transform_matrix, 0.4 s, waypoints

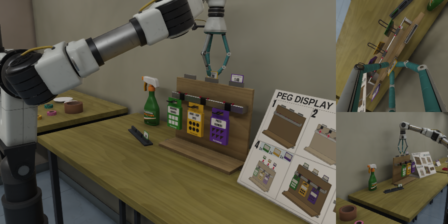R 664 -239 325, -3 -1 -100, 100 8 -3, 20, tips 0 -17 199, 14 9 200, -14 9 200. Base. Camera -191 -973 485, 63 73 -27, 76 -65 1
matrix: -0.076 0.997 -0.027 0.664 0.997 0.076 -0.010 -0.239 -0.008 -0.028 -1.000 0.325; gripper: 0.020; thumb: 0.000 -0.017 0.199; index: 0.014 0.009 0.200; middle: -0.014 0.009 0.200
base: 0.000 0.000 0.000

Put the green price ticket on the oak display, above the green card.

matrix: -0.053 0.998 -0.029 0.650 0.999 0.053 -0.007 -0.215 -0.006 -0.030 -1.000 0.356; gripper: 0.025; thumb: 0.000 -0.019 0.199; index: 0.016 0.010 0.200; middle: -0.016 0.009 0.200
